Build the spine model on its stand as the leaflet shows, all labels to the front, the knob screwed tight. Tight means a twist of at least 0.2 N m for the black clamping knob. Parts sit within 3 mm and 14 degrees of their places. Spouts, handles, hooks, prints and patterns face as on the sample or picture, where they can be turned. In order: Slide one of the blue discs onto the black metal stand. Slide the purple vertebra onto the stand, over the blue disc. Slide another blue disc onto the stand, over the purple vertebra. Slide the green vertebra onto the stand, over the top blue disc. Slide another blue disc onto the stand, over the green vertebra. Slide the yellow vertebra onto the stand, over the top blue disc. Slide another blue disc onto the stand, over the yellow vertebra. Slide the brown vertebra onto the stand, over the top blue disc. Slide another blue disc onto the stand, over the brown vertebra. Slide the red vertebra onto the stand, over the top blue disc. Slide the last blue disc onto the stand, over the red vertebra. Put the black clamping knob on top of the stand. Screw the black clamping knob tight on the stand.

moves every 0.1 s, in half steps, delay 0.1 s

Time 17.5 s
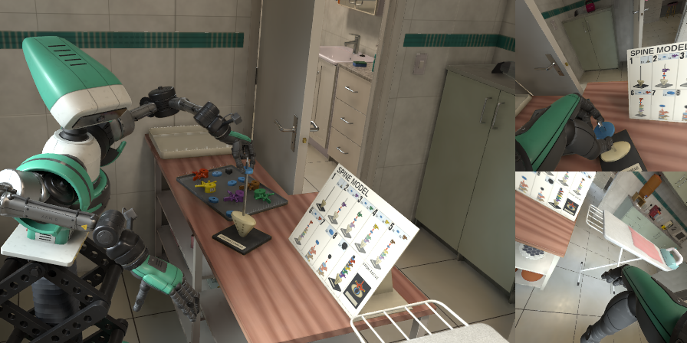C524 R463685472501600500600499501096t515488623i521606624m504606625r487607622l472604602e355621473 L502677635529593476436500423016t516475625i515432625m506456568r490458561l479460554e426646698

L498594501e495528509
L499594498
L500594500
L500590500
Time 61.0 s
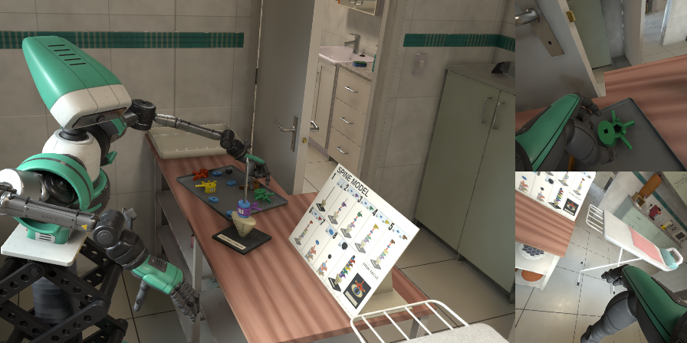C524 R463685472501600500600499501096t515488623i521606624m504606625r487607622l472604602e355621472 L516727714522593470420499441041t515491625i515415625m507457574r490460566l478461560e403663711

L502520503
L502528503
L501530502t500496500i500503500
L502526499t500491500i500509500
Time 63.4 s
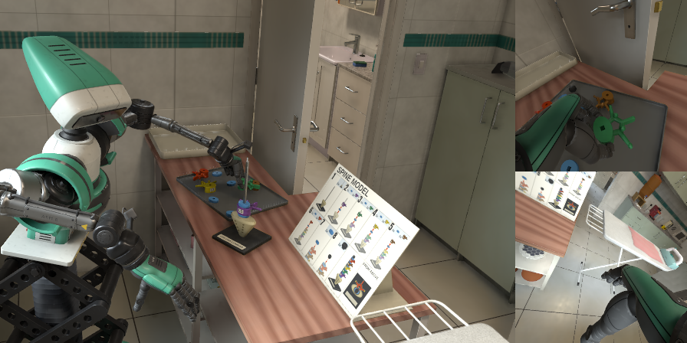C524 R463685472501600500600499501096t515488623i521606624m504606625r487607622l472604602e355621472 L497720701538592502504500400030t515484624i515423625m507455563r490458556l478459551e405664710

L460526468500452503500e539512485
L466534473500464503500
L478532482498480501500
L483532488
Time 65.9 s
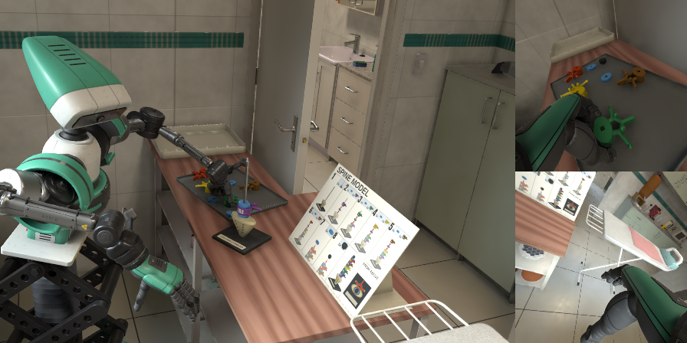C524 R463685472501600500600499501096t515488623i521606624m504606625r487607622l472604602e355621472 L488734694535593513535500406041t515492624i514415626m507457574r490460566l479461559e411669707

L500458500500514500500
L500458503500530500500
L498464504500546500500
L498474504500556500500
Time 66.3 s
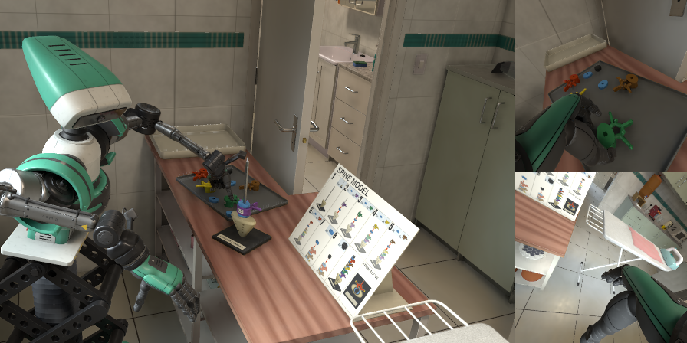C524 R463685472501600500600499501096t515488623i521606624m504606625r487607622l472604602e355621472 L488726694536593508522500402041t515492624i514415626m507457574r490460566l478461559e407666709

L499478506500562500500t501496500i501503500
L499480506500562500500t500499500i501500500
L501478504499562498500t500495500i500504500r500500499
L501478504497562500500t500502500i500499500r500499500
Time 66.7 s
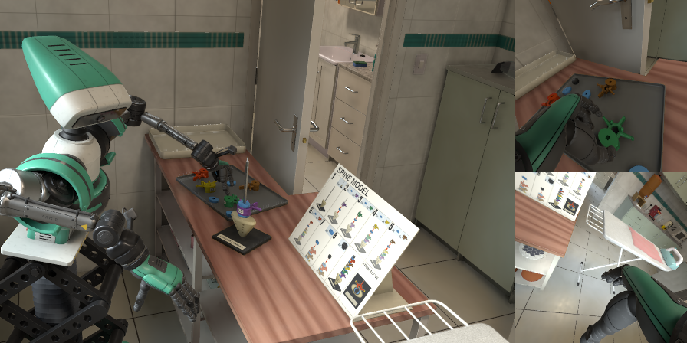C524 R463685472501600500600499501096t515488623i521606624m504606625r487607622l472604602e355621472 L488722694536593492479500402039t515490625i515416626m507457574r490460566l478461559e394661713

L501478504497562500500t500502500r500499500
L501480504499562498500r500500501
L502480506499562498500
L504480505500562500500
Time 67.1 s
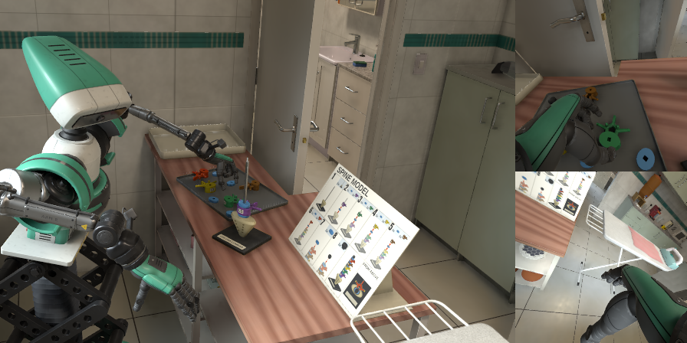C524 R463685472501600500600499501096t515488623i521606624m504606625r487607622l472604602e355621472 L488718694529593477439500421040t515491625i515415626m507457574r490460566l478461559e381655714

L504478505498562501500
L502478503500562500500e484502500
L504478505499562498500e494504499
L505480503499562498500
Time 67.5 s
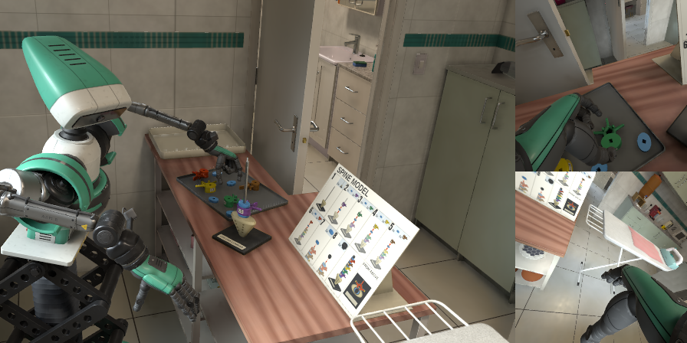C524 R463685472501600500600499501096t515488623i521606624m504606625r487607622l472604602e355621472 L488714695516593467411499454041t515491625i515415626m507457574r490460567l478461559e375653714

L502486503500562500500
L503488500500564500500
L504498499499564498500
L504510499499564498500
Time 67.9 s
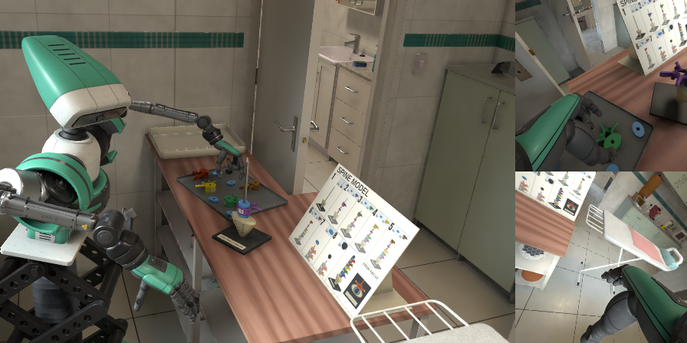C524 R463685472501600500600499501096t515488623i521606624m504606625r487607622l472604602e356621472 L488711695501593463400499496041t515491625i515415626m507457574r490460567l478461559e379655714

L503520500500562500500
L502520499500562500500
L503520498500562500500
L503520498500564500500
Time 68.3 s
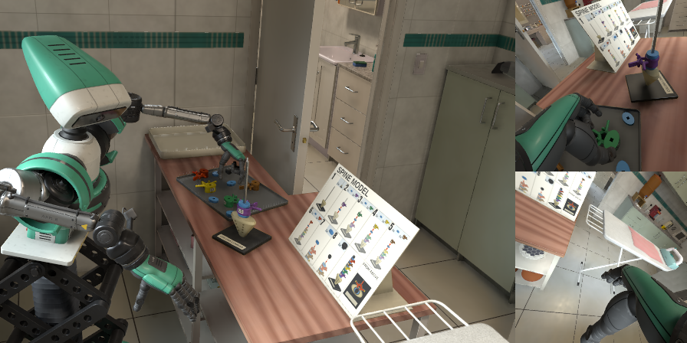C524 R463685472501600500600499501096t515488623i521606624m504606625r487607622l472604602e356621472 L488714695485593466408500539041t515491625i515415626m507457574r490460567l478461559e390658714

L503520498500564500500
L503520498500562500500
L503520498500562500500
L500520497500560500500e581514464
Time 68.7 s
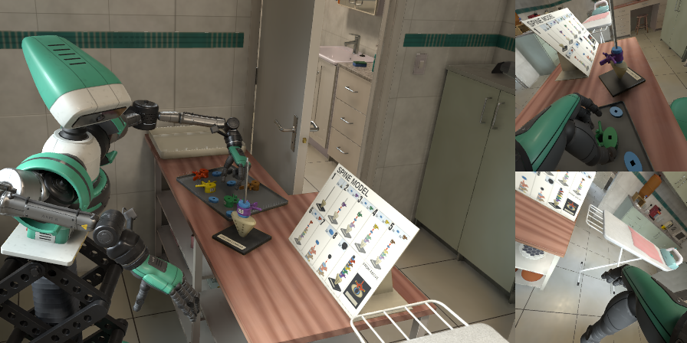C524 R463685472501600500600499501096t515488623i521606624m504606625r487607622l472604602e356621472 L488719695471593477438500578041t515491625i515415626m507457574r490460567l478461559e410664708

L500522497500550500500
L500524497500538500500
L499528498500522500500
L500528500
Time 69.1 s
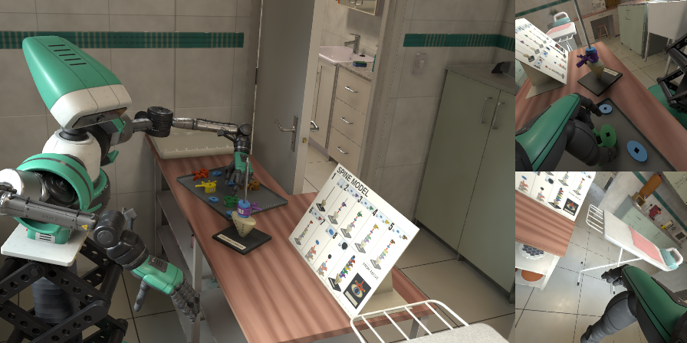C524 R463685472501600500600499501096t515488623i521606624m504606625r487607622l472604602e355621472 L488724695465593485461501592041t515491625i515415626m507457574r490460567l478461559e420666703

L498520501
L500508500
hold
hold
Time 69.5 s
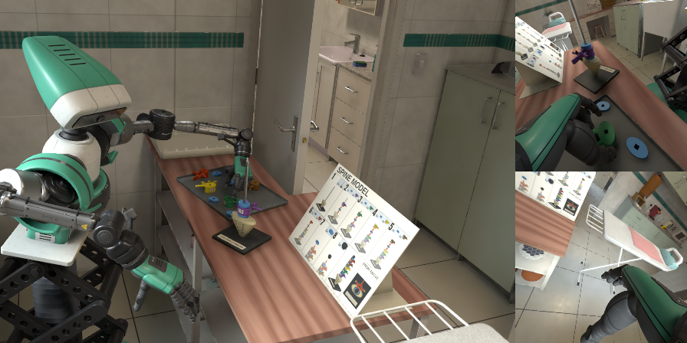C524 R463685472501600500600499501096t515488623i521606624m504606625r487607622l472604602e355621472 L488727695465593485463501593041t515491625i515415626m507457574r490460567l478461559e422668701

L500508497
L499520496
L498528494
L499530496t500498500i500502500
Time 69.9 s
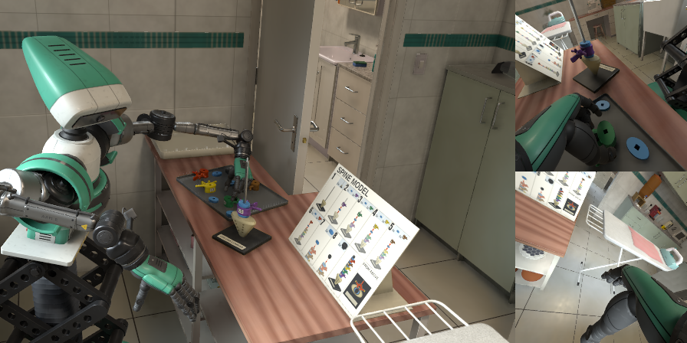C524 R463685472501600500600499501096t515488623i521606624m504606625r487607622l472604602e355621472 L488730694465593485462500593041t515491625i515415626m507457574r490460567l478461559e422669701

L500528497t500492500i500507500
L502522499t500489500i500511500
L500510500t500498500i500502500r500500499
Lt501493499i501507499m500500499r500500498l501500499
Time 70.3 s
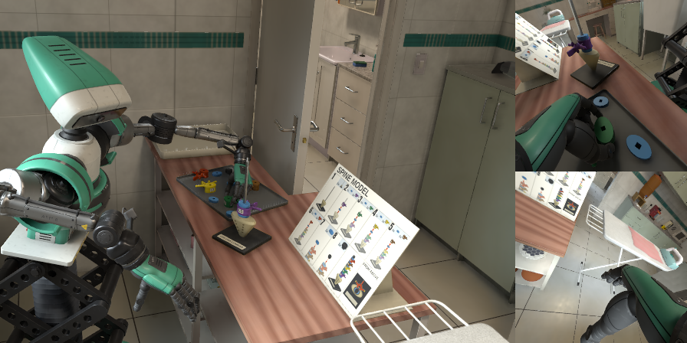C524 R463685472501600500600499501096t515488623i521606624m504606625r487607622l472604602e355621472 L488735694465593485462501593031t515485625i515422626m507457574r490460567l478461559e424671699

Lt501486498i501513498m500500497r500500497l501500497
Lt501483497i501516497r500500497
L500496500t500482497i501518497m500500497r500500497l501500497
L500480500t501482497m500500497r500500497
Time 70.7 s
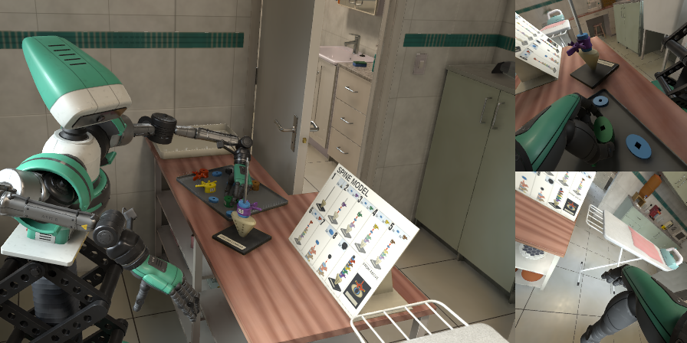C524 R463685472501600500600499501096t515488623i521606624m504606625r487607622l472604602e355621472 L488735694465593485462500593029t515483624i515423625m507457571r490460563l479461556e423671699

L502458499501498502500i502518497m500500497r500500497l500500498
L504422492501494502500m500500497r500500497l500500498
L508392481500488500500e471458525
L513376459499484498500m500500497r500499497l500499498e469452525
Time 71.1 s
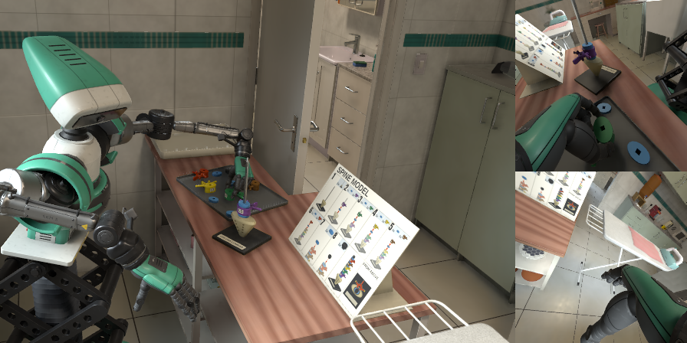C524 R463685472501600500600499501096t515488623i521606624m504606625r487607622l472604602e355621472 L489724693465593485460500592029t515483624i515423625m507457567r490460560l479461554e421668701

L520378441500482500500
L526380429500480500500
L529382426500480500500m500499498r499499499l500499499
L527380425498480501500
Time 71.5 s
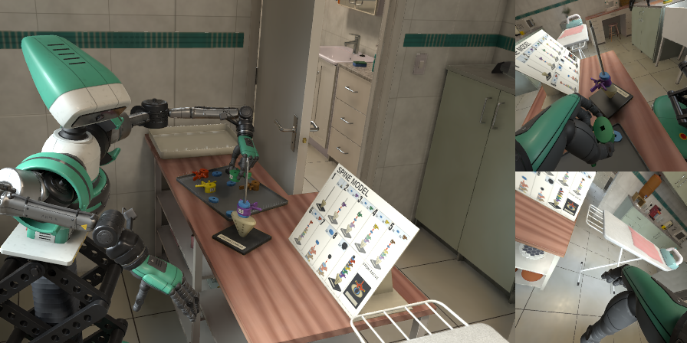C524 R462685472501600500600499501096t515488623i521606624m504606625r487607622l472604602e356620472 L493699681468593481448500586029t515483624i515423625m507457565r490459557l479460552e417660705

L526380426498480501500e512466493
L526380426500480500500t501482497m500499499r500498499l500499499e517460489
L527382425500480500500
L528386419500480500500
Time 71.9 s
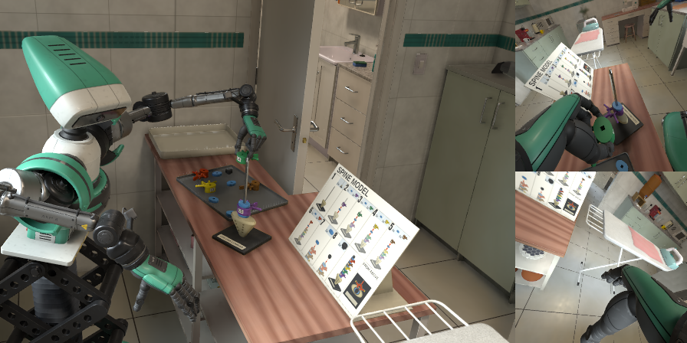C524 R462685472501600500600499501096t515488623i521606624m504606625r487607622l472604602e356621472 L498675665471593477437499577030t515483624i515423625m507455563r490458556l478458551e419653704

L530396415499480498500
L530432412499482498500
L529468414500484500500
L524498433
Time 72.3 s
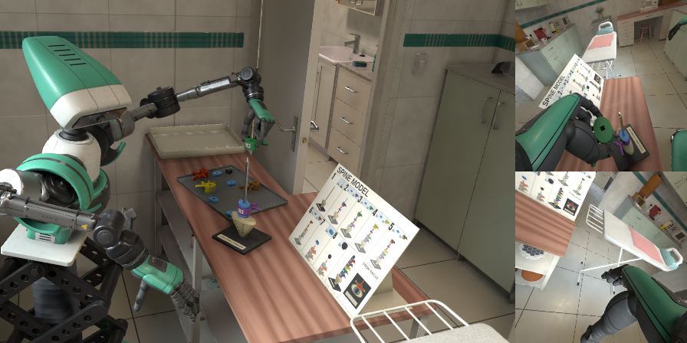C524 R462685472501600500600499501096t515488623i521606624m504606625r487607622l472604602e355621473 L504657648474593473427500568030t515483624i515423625m507455563r490457556l478458551e426646699

L517510456500496500500
L508510478
Le497496500
hold
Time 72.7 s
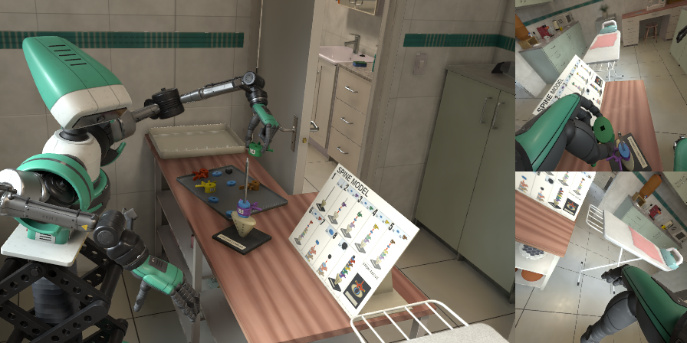C524 R463685472501600500600499501096t515488623i521606624m504606625r487607622l472604602e355621472 L508658639475593472425499566030t515483624i515423625m507455563r490457556l478458551e430646695

hold
hold
hold
L500498500
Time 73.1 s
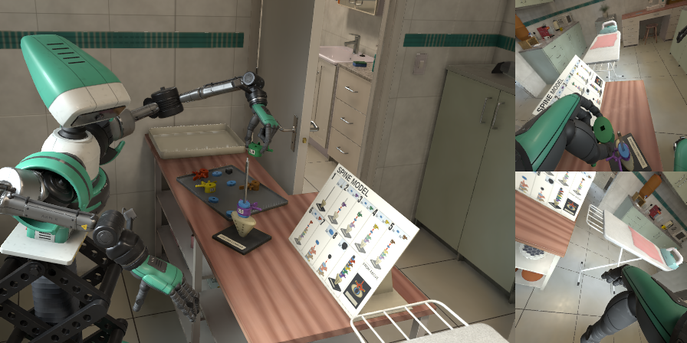C524 R463685472501600500600499501096t515488623i521606624m504606625r487607622l472604602e356620472 L507658639475593472425499566030t515483624i515423625m507455563r490457556l478458551e429645695

L495498497
L491498495
L489500493
L489500493
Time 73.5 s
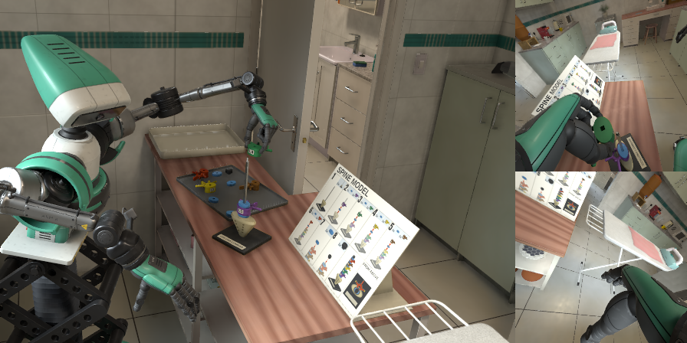C524 R463685472501600500600499501096t515488623i521606624m504606625r487607622l472604602e356620472 L506658639475593472425500566030t515483624i515423625m507455563r490457556l478458551e429645696

L491500495
L491500495
L489500493499498498500
L489498493
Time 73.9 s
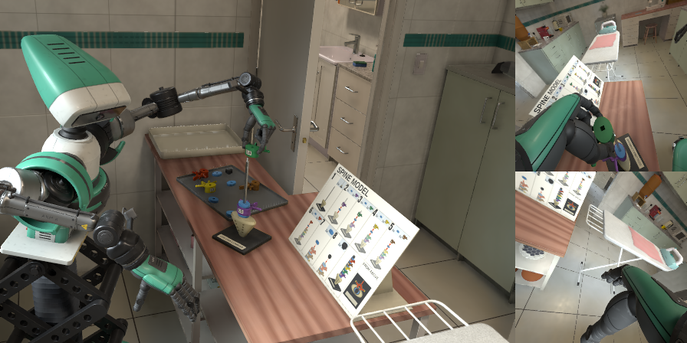C524 R463685472501600500600499501096t515488623i521606624m504606625r487607622l472604602e356620472 L504658637475593472425500566030t515483624i515423625m507455563r490457556l478458551e428646697

L489498493
L491500492
L492502493
L493504495
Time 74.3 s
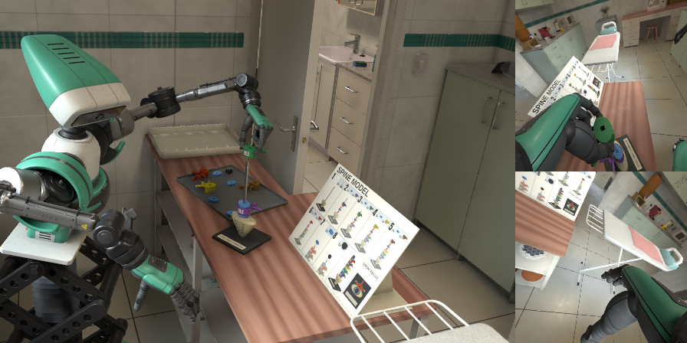C524 R463685472501600500600499501096t515488623i521606624m504606625r487607622l472604602e356620472 L503659636476593472424500565030t515483624i515423625m507455563r490457556l478458551e426646698

L495506497
L497508500
L500510500
L500510500
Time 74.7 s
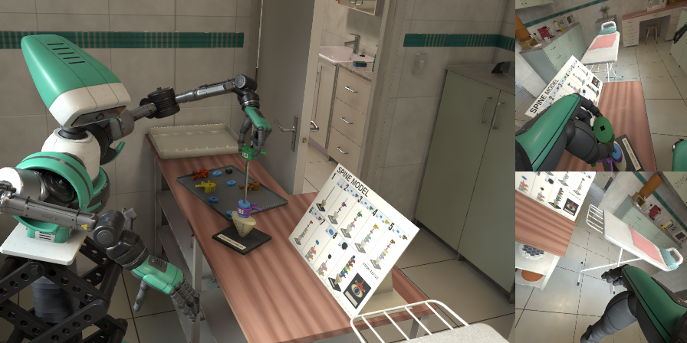C524 R463685472501600500600499501096t515488623i521606624m504606625r487607622l472604602e356620472 L502660635476593472424500565030t515483624i515423625m507455563r490457556l478458551e426647699

L500510500
L498510501
L500512500
L500510500
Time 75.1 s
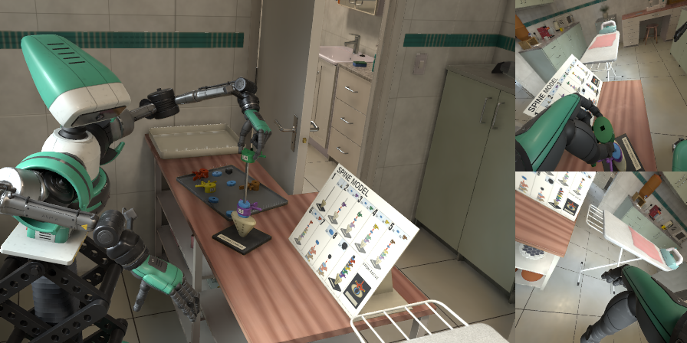C524 R463685472501600500600499501096t515488623i521606624m504606625r487607622l472604602e356620472 L502662635476593472424500565030t515483624i515423625m507455563r490457556l478458551e425647699

L500510500
L500510500
L500510500
L500508500
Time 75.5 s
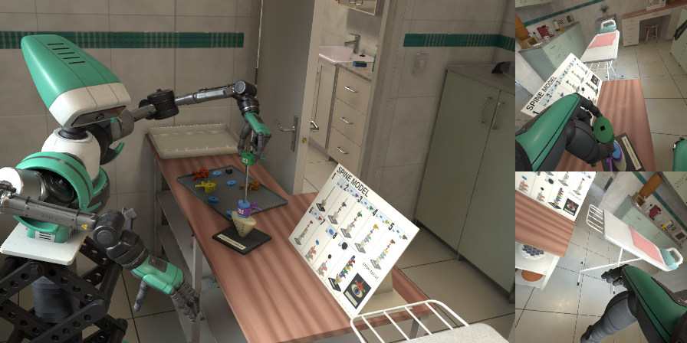C524 R463685472501600500600499501096t515488623i521606624m504606625r487607622l472604602e356620472 L502665635476593472424500565030t515484624i515423625m507455563r490457556l478458551e425648699

hold
hold
hold
L499516498
L499538498
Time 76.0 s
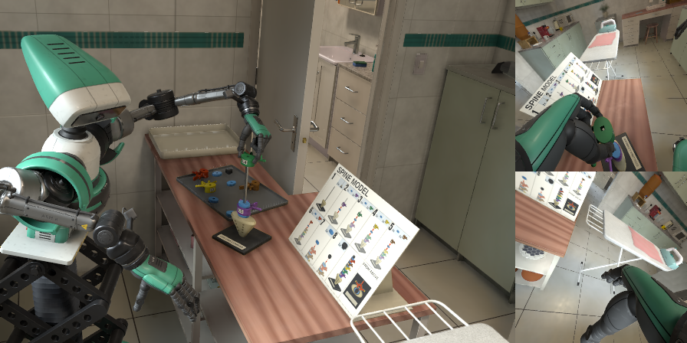C524 R463685472501600500600499501096t515488623i521606624m504606625r487607622l472604602e356620472 L502666635476593472424500565030t515484624i515423625m507455563r490457556l478458551e425649700

L498568501e490516510
L500586503
L500596500
L500594500
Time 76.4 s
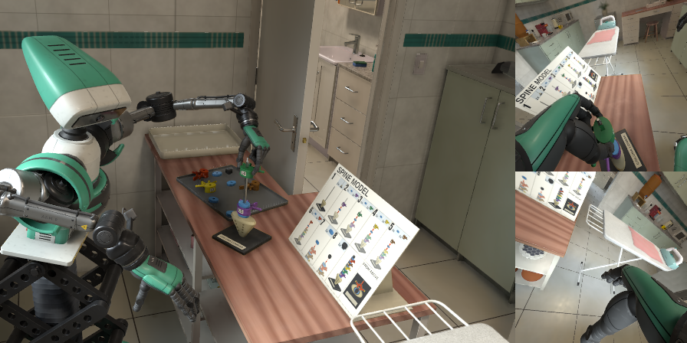C524 R462685472500600500600500501096t515488623i521606624m504606625r487607622l472604602e356621472 L502678635476593472424500565030t515484624i515423625m507455563r490457556l478458551e423652701

L497592500
L497582500
L500560500
L500536500t501486498i501513498e500504500
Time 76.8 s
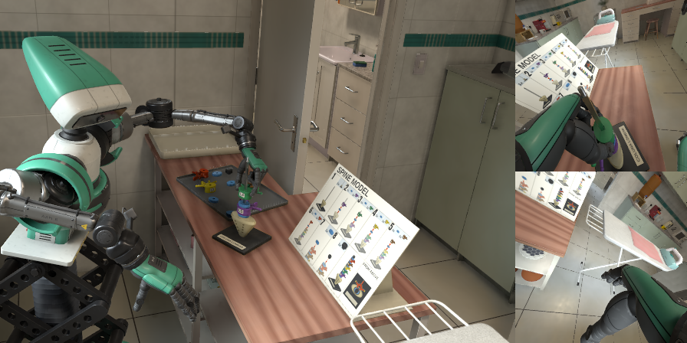C524 R463685472501600500600499501096t515488623i521606624m504606625r487607622l472604602e355621472 L502696635476593471424500566030t515484624i515423625m507455563r490457556l478458551e421659703

L500516500t500495500i500504500
Lt500501500i500499500
L498506501501500502500t500501500i500499500
Lt500502500i500499500
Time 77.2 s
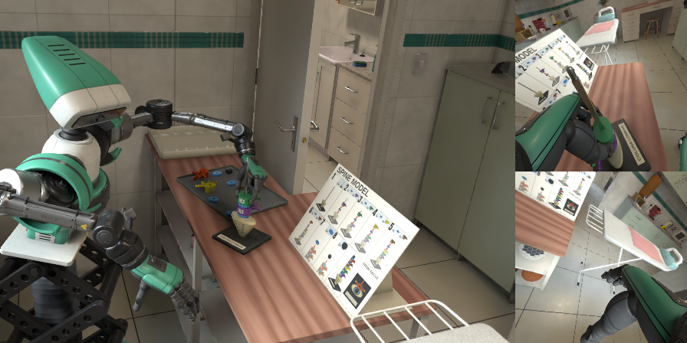C524 R462685472501600500600499501096t515488623i521606624m504606625r487607622l472604602e355621472 L502701635476593471424501565031t515484625i515422626m507455563r490457556l478458551e421659703

Lt500502500i500498500
Lt500506500i500494500m500501502r500501501l500501501
Lt500506500i500494500m500501506r500500503l501503503
Lm500502507r500501504l500501504
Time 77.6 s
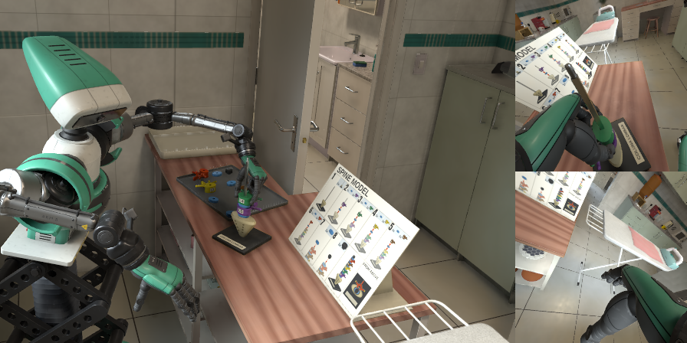C524 R463685472501600500600499501096t515488623i521606624m504606625r487607622l472604602e355621472 L502702635475593472424500565036t515488625i515419626m507455563r490457556l478458551e421659703

Lm500501507r500503504l501502504
Lm500500505r500502505l501501505
Lm500499504r500500504
Lr500499503l500499503
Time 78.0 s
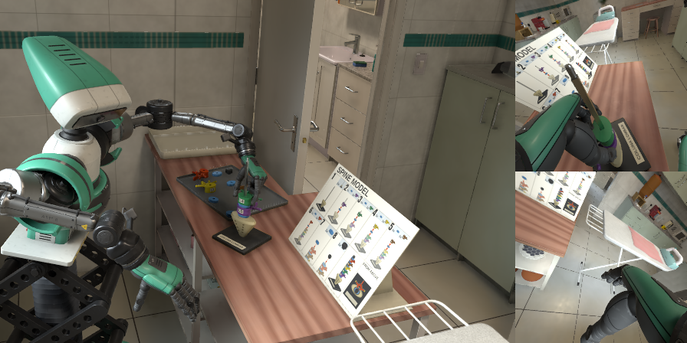C524 R463685472501600500600499501096t515488623i521606624m504606625r487607622l472604602e355621472 L502701635475593472424500565042t515492625i515415626m507457572r490460562l479461556e421659703

Lr500500502l500500502
hold
L500498500r500501501
L504482505
L511466514
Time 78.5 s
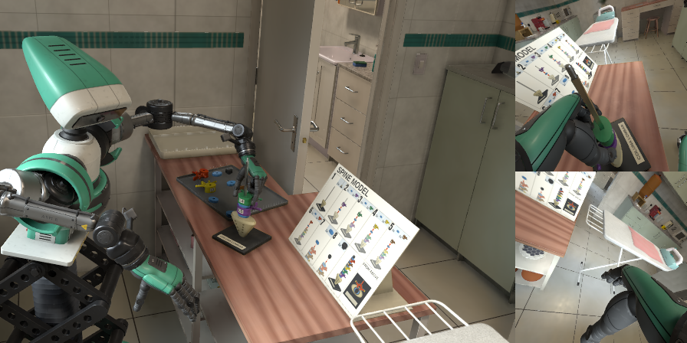C524 R463685472501600500600499501096t515488623i521606624m504606625r487607622l472604602e355621472 L502701635475593472424500565042t515492625i515415626m507456574r490460565l479461560e421659703

L529454541
L539454571
L514458598
L471470612500498500500t500498500i500502500
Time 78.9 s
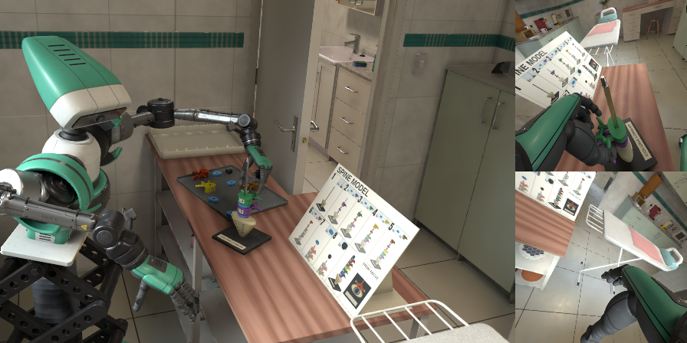C524 R462685472501600500600499501096t515488623i521606624m504606625r487607622l472604602e355621472 L507693643476593472424500565042t515492625i515415626m507456574r490460566l479461560e423657701

L436486616t500496500i500504500e424494542
L420502612e411494542
L419532604500498500500t500499500
L426560597t500493500i500507500m500500499r500500499l500499499
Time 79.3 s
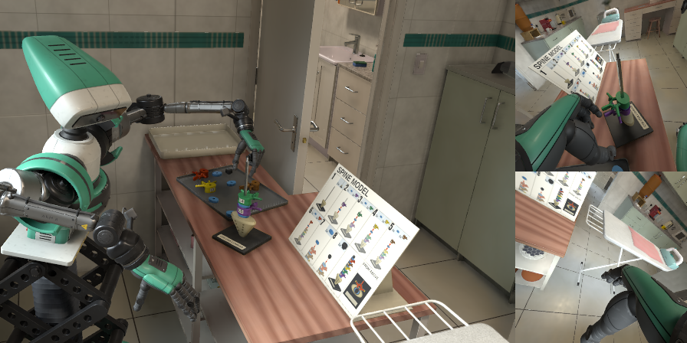C524 R462685472501600500600499501096t515488623i521606624m504606625r487607622l472604602e355621472 L497690666476593471424500565037t515489625i515418626m507456574r490460566l479461560e410656709

L434582585500498503500t500501500i500501500m499500500r500500501l501500500
L439594578t500493499i500507499m500500499r500500499l500500499
L443602576t500502500i500497500m500500501r500500501l500500501
L447602572500498500500
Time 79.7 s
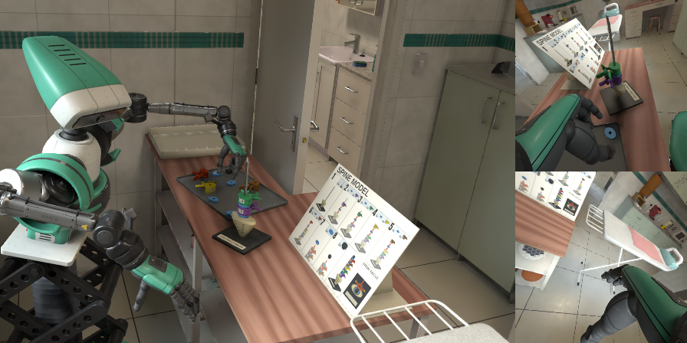C524 R463685472501600500600499501096t515488623i521606624m504606625r487607622l472604602e355621472 L482708686476593471423500563030t515485624i515424625m506456573r490460565l479461559e393658713

L457592562t500503500
L466580550
L477560536
L487542523
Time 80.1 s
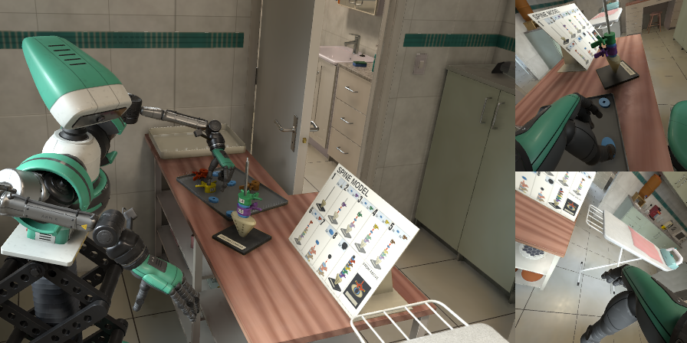C524 R462685472501600500600499501096t515488623i521606624m504606625r487607622l472604602e355621472 L474724697477593470422501563035t515487624i515419626m506456574r490460566l478461560e390659714

L496520511
hold
hold
hold
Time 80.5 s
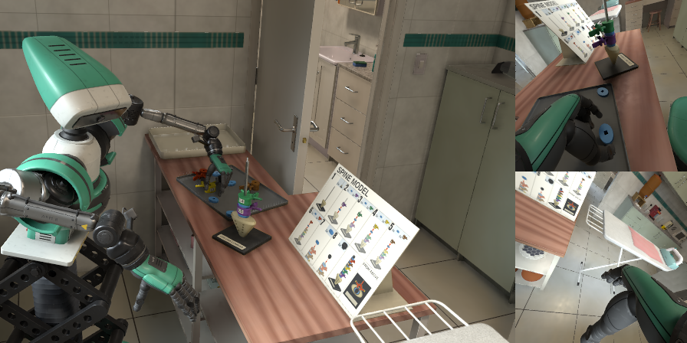C524 R463685472501600500600499501096t515488623i521606624m504606625r487607622l472604602e355621472 L473730701476593470422500563035t515487624i515419626m506456574r490460566l478461560e391660714

L503508498
L505518496
L505528496
L503530498
L500528497
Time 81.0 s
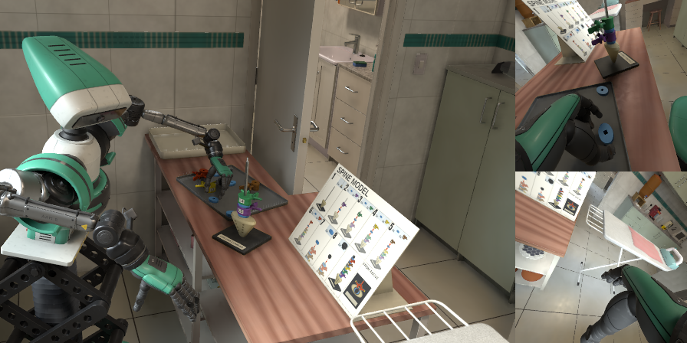C524 R463685472501600500600499501096t515488623i521606624m504606625r487607622l472604602e355621472 L473733700476593470422500563035t515487624i515419626m506456574r490460566l478461560e392661713

L500520500502498499500
L500510500
hold
hold
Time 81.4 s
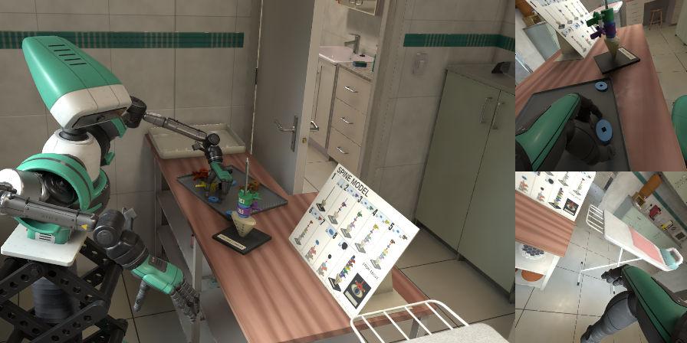C524 R463685472501600500600499501096t515488623i521606624m504606625r487607622l472604602e355621472 L474737700477593471422500562035t515488624i515419626m506456574r490460566l478461560e393662713

L500502500t500493500i500505500
Lt500488500i500511500
Lt500495500i500504500r500500499l500500499
Lt500490498i501510498m500500497r500500497l501500498
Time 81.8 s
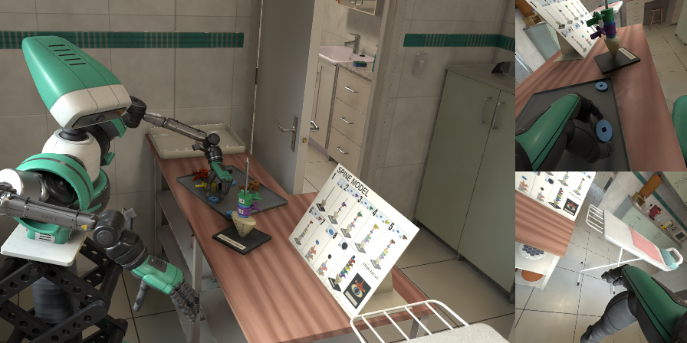C524 R462685472501600500600499501096t515488623i521606624m504606625r487607622l472604602e355621472 L474737700477593471422500562025t516481624i515425626m506456574r490460566l478461560e393662713

Lt501485497i502515497l501500497
Lt500484497i501515497m500500497r500500497
Li501515497m500500497r500500497l501500497
Lt500484497m500500497r500500497
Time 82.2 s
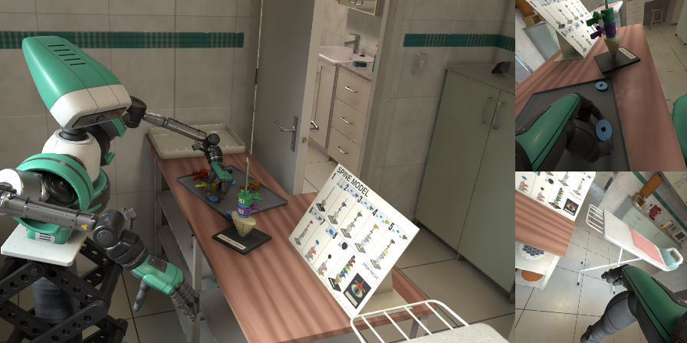C524 R462685472501600500600499501096t515488623i521606624m504606625r487607622l472604602e355621472 L474737700477593471422500562023t516479624i515427625m506456571r490460563l479461557e393662713

Lm500500497r500500497l500500498
L500502500m500500497r500500497l500500498
hold
L500494500t500487498i501512498m500500497r500499498l500499498
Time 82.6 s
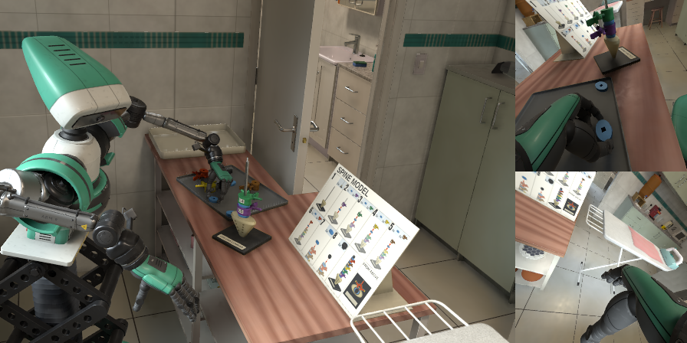C524 R462685472501600500600499501096t515488623i521606624m504606625r487607622l472604602e355621472 L474737700477593471422500562023t516479624i515427625m506456567r490460559l479461554e393662713

L500476500t500490498i501509498m500500497l500499498
L502446496t500493499i501507499
L507412489t500497500i501503500m500499499r499498499l500499499
L516392472498502501500m500500502r499498501l500499501
